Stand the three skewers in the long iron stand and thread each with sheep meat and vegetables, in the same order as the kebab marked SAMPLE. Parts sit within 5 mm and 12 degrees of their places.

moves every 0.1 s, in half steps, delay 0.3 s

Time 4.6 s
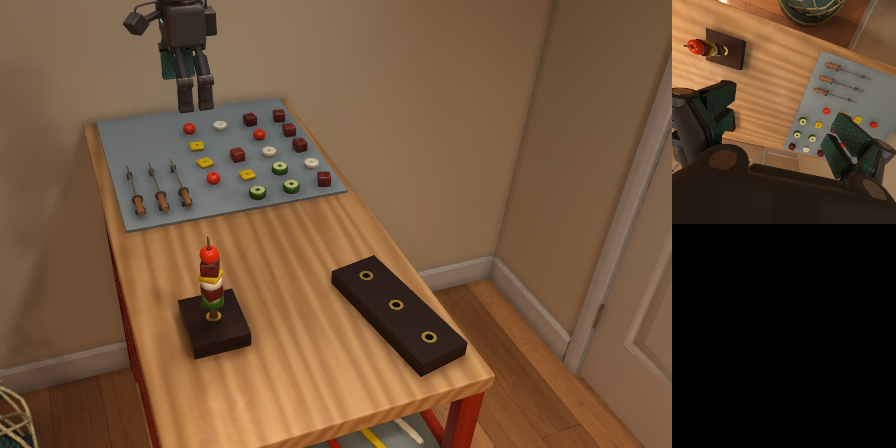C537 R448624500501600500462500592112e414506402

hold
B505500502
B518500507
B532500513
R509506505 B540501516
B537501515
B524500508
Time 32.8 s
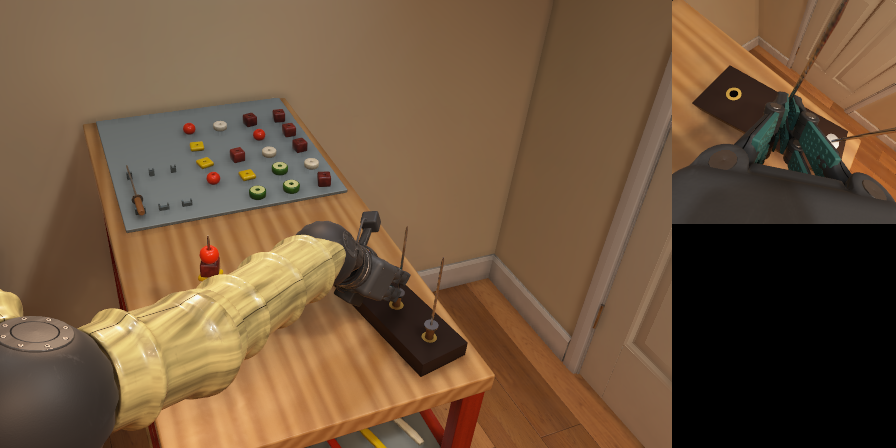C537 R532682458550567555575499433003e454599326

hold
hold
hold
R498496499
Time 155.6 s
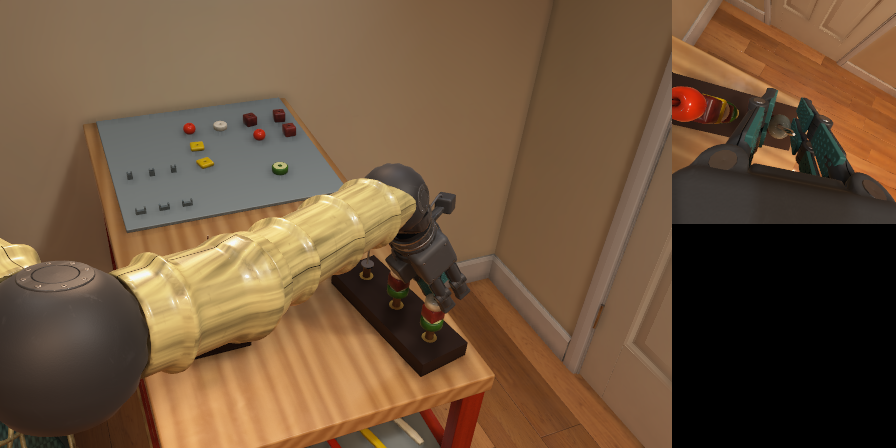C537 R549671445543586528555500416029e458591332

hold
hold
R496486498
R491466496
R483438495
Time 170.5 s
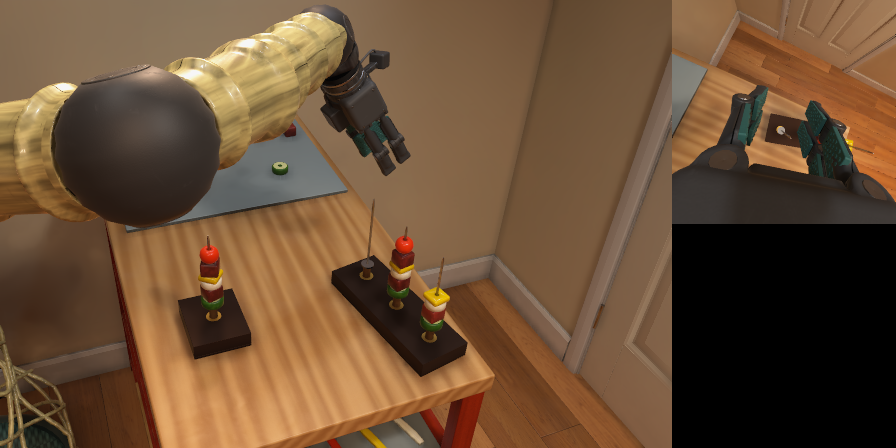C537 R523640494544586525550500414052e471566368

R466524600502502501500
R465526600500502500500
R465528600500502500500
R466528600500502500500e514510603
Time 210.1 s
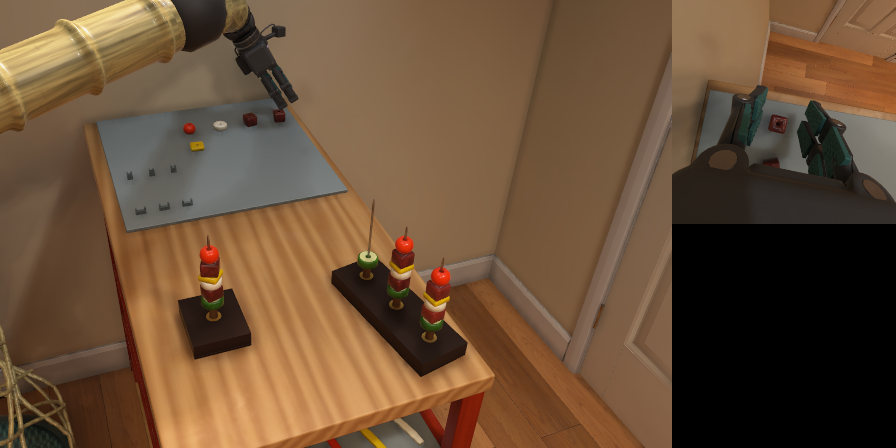C537 R477683627549586514528500404051e449595505

R501508498
R503522497
R503532497
R501536498
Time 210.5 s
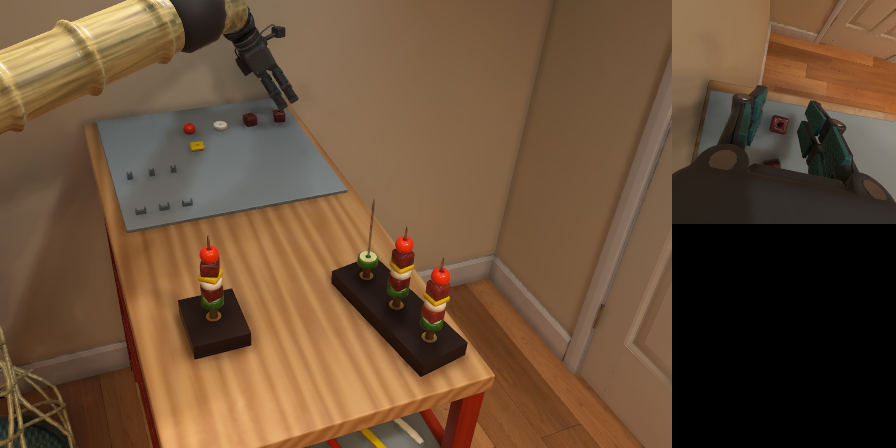C537 R477684627549586514528500404051e449595505

R500530500
R498522499
R498512499
hold
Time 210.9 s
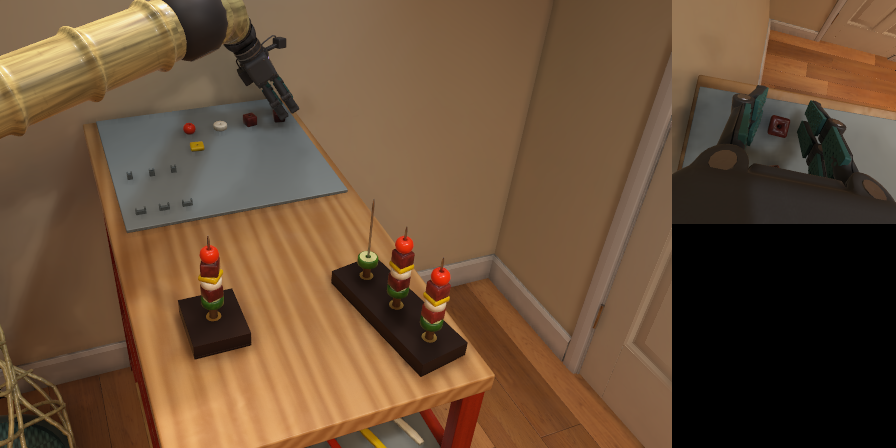C537 R478692627549586514528500404051e450599506

hold
R500498500500500500472
hold
hold
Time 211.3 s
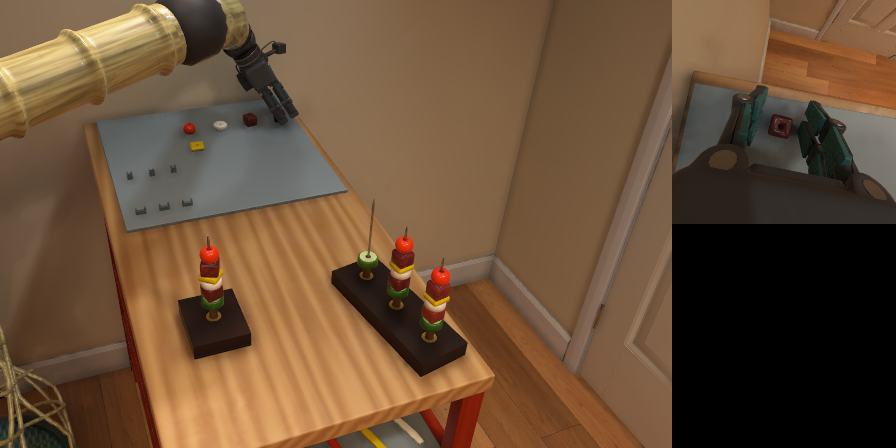C537 R478693627549586514528500404051e449600506

R500500500
hold
R500500500500500500496
hold
hold
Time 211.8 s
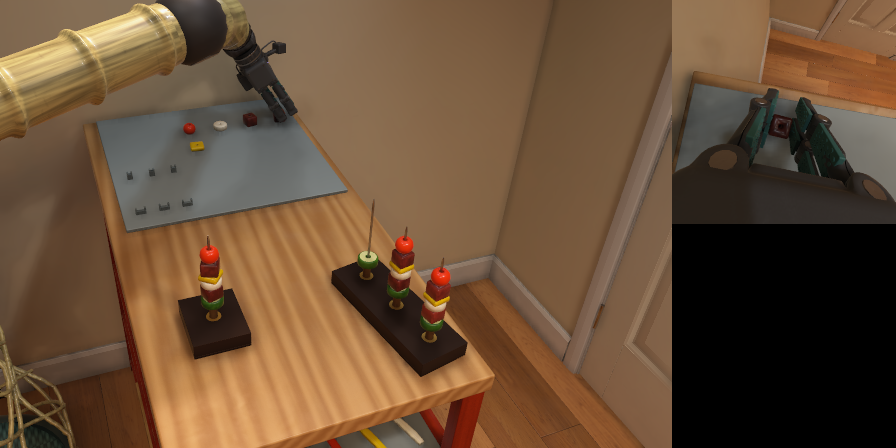C537 R478693627549586514528500404025e449600506

hold
hold
R501502498
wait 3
R500480496
R503460486498498499500
R515442459500496500500
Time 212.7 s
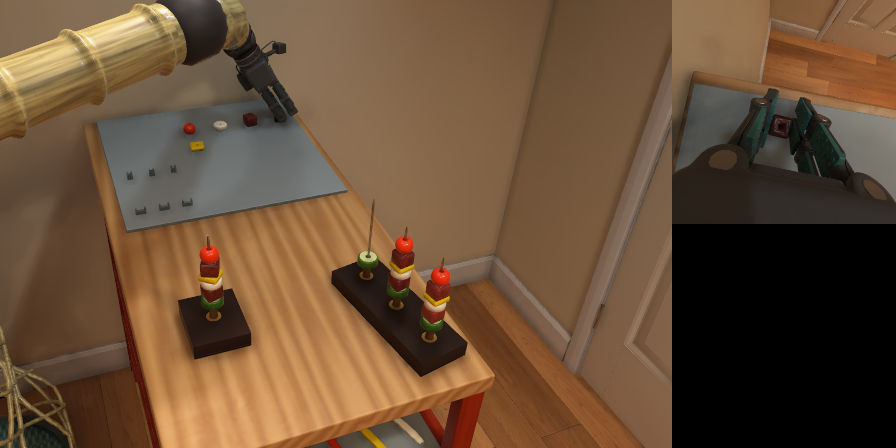C537 R478693627549586515528500404025e450600506

R522438429500494500500
R531440409499494502500
R531448403499496502500
R532456401499496502500
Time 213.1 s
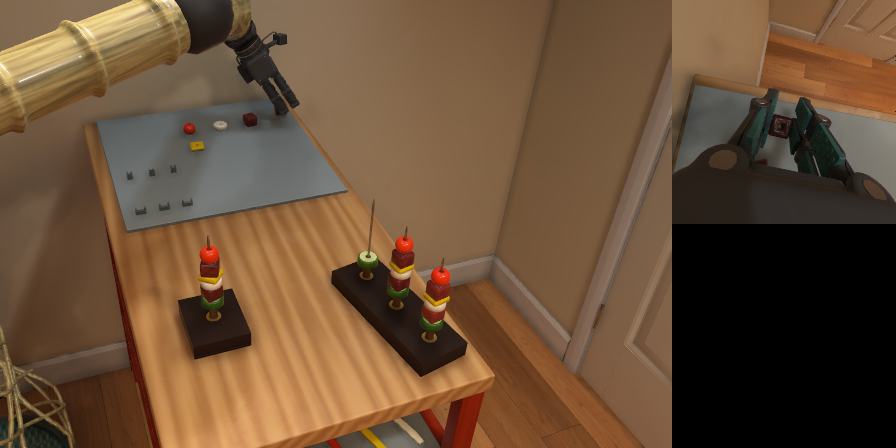C537 R481682619550585516531500405025e456589497

R533458399499494502500
R534460395497494501500
R535462393497496501500
R534464395499496502500
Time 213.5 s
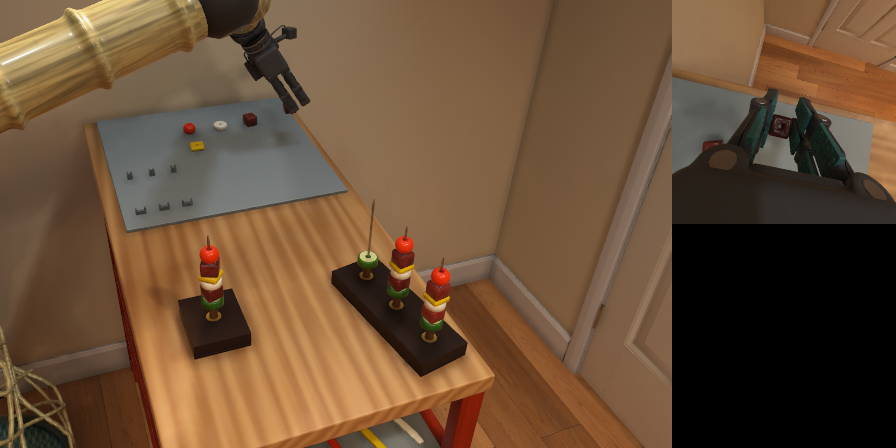C537 R488671595549585519536500407025e467576476

R534464395499494502500
R534466395499494502500
R534466395499496502500
R534470395497494501500
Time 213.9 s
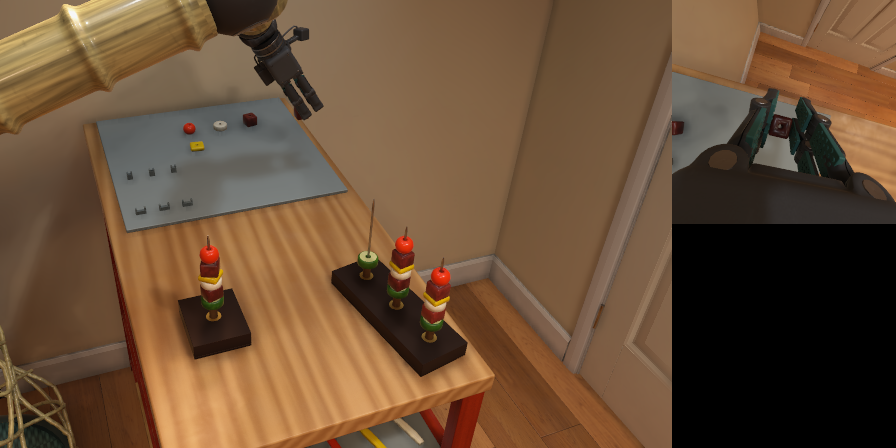C537 R496663573548585521540500408025e474567453

R535470393498494499500
R535472393500494500500
R535470393499496502500
R532472394499496502500
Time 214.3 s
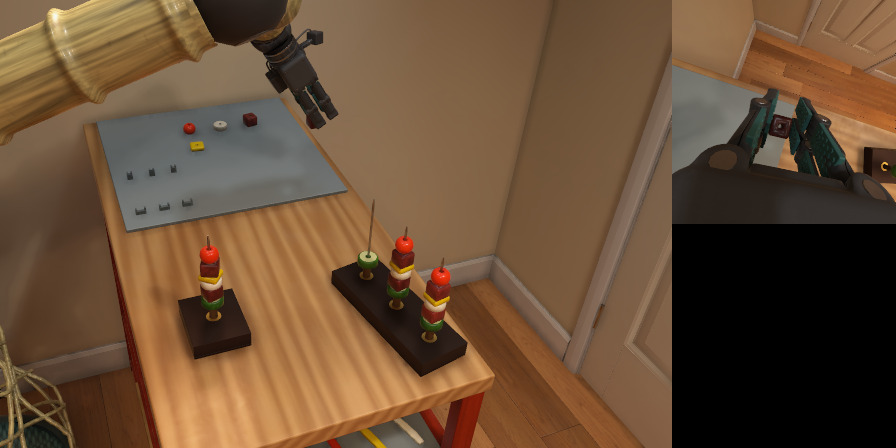C537 R502657553547585522543500410025e477561429

R532474394498494499500
R534476395498494499500
R534476395499494502500
R535478393499494502500e483514383
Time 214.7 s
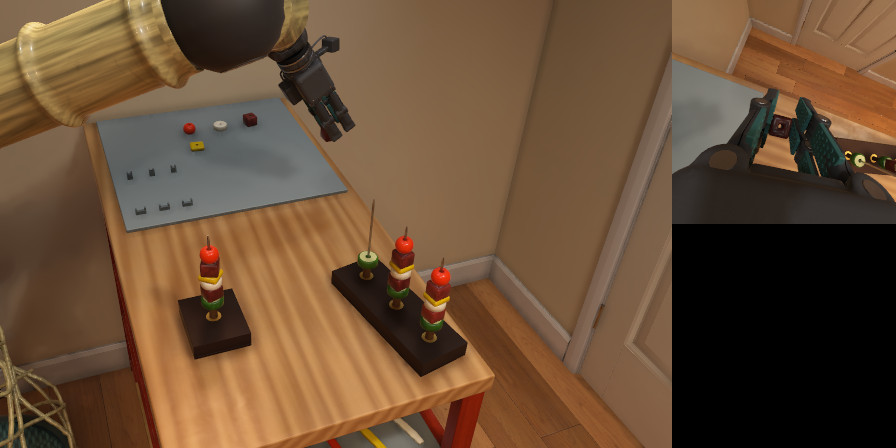C537 R509651530546585524547500412025e476559404

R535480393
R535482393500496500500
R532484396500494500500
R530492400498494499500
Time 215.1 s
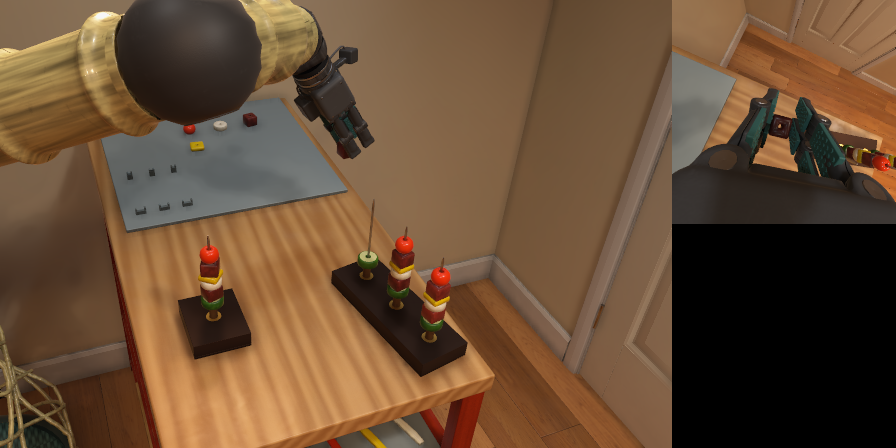C537 R517647507544586526550500414025e472561379

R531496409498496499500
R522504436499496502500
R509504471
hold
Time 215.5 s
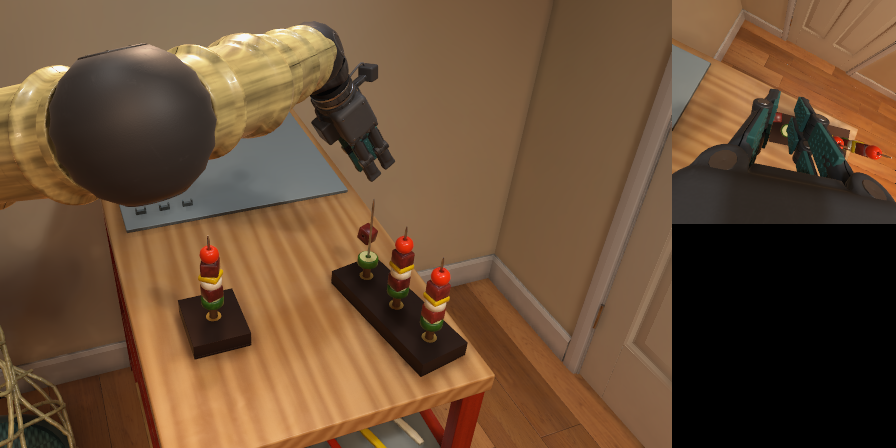C537 R524644485544586528554500416022e466565357

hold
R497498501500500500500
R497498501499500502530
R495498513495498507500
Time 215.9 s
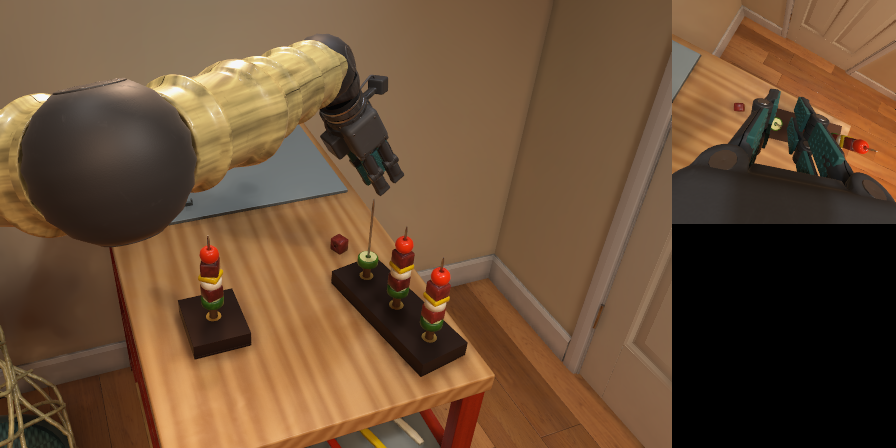C537 R525645482543586528555500416022e465567354

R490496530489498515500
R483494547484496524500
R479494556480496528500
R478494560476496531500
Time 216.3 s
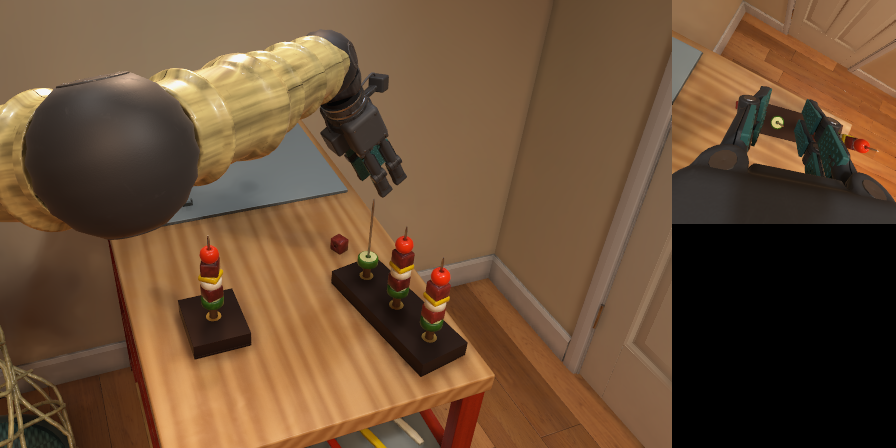C537 R524645484537589526556501417052e466565358

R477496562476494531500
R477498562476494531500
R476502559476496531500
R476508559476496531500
